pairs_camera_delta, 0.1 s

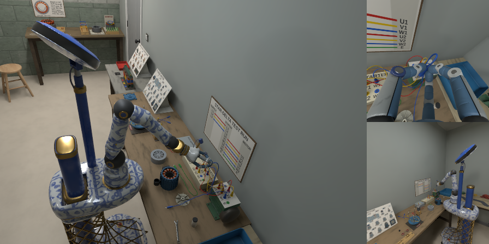R 149 233 1339, 86 48 17, -22 65 -73, 3, tips 0 -13 145, 6 6 143, -5 6 143. Base. Camera 1302, 11 -80 -59

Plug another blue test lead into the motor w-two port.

position x=+31 y=+11 z=+20 rotation rx=-3.3 ry=+5.5 rz=+4.7 grip=+12 thumb thumb_x=+0 thumb_y=+22 thumb_z=-14 index index_x=-22 index_y=-15 index_z=-19 middle middle_x=+21 middle_y=-16 middle_z=-19 | base forward=+0 left=+0 turn_left=+0.0
